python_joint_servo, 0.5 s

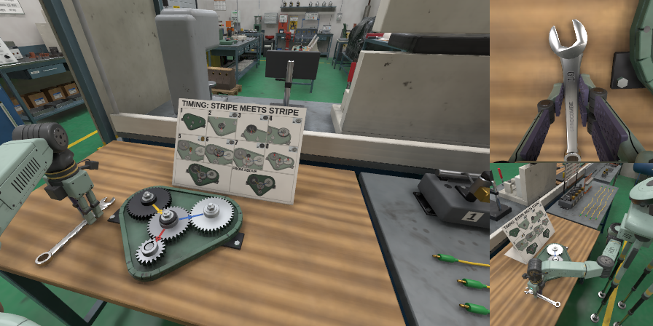R joints -93 102 90 65 79 95 30, 542 552 19, 0 0 -100, -4 -100 0, 21. Torso joints 587. Base. Camera 242 20 484, 80 18 -57, 22 -98 0
arm.servo_j([-1.627, 1.779, 1.577, 1.136, 1.381, 1.653, 0.529])
arm.gripper.move(0.021)
torso.move(0.587)
base.move(0.000, 0.000, 0.000)

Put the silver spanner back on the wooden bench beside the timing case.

arm.servo_j([-1.627, 1.779, 1.577, 1.135, 1.381, 1.652, 0.521])
arm.gripper.move(0.036)
